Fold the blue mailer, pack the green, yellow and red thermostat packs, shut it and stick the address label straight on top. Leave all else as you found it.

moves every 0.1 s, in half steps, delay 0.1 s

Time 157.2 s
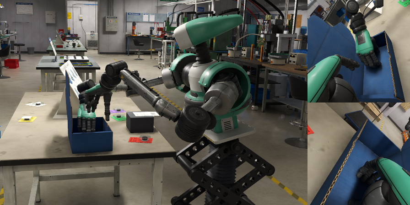C512 R436620639497600499525499403049t515517624i520581625m504580625r487581621l472583609e476581729 L450586603491599504564509424096t515512623i524395625m506394626r489460568l478462563e532579545

L494502502503496500500t500495502i500506501m500505500r501500499l501500497
L496500508507486503500t500489501i500512501m500511499
L498494511509474506500t500489501i500512500m500511499
L498486514509468506500t500488500i500511500m500511500
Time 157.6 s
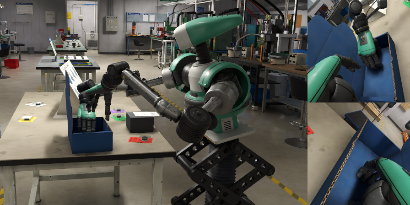C512 R436620639497600499525499403049t515517624i520581625m504580625r487581621l472583609e476581729 L450586604489599506569512429086t515504625i524404626m506402625r490460566l479461560e533579544

L496478515509466506500t500488500i500512500m500513501
L495472518509464506500t500488500i500513500m500512500
L493466517509462506500t500487500i500511500m500512500
L493462517506462505500t500489500i500512500m500512500
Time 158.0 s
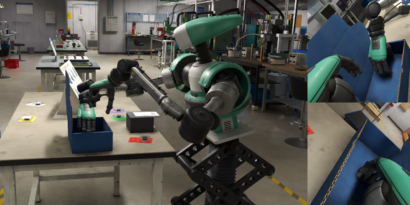C512 R436620639497600499525499403049t515517624i520581625m504580625r487581621l472583609e476581729 L451580608482598509584520449057t515490624i524419625m506417625r490460566l479461559e535579543

L491458519504462502500t500490500i500505500m500511500
L491454519504462502500t500497500i500505500m500505500
L489450520502462503500t500497500m500503500
L489446520501462502500t500501500i500501500m500501500
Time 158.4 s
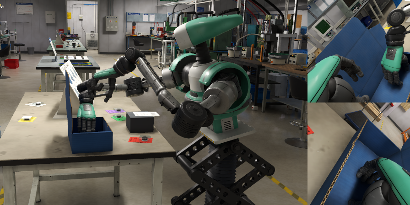C512 R436620639497600499525499403049t515517624i520581625m504580625r487581621l472583609e476581729 L450570611477597506594524475038t515480624i524427625m506428625r490460566l479461559e530575546

L484440519500462497500t500496499i500502499m500503499r500500499l500499499
L477430516499462496500t500498500i500501500m501500500r499500500l500499500
L465420512499464496500t500497500i500502500m500501500e440426554
L454414511500464493500t500494500i500503500m500503500r500499499l500500499e443416562
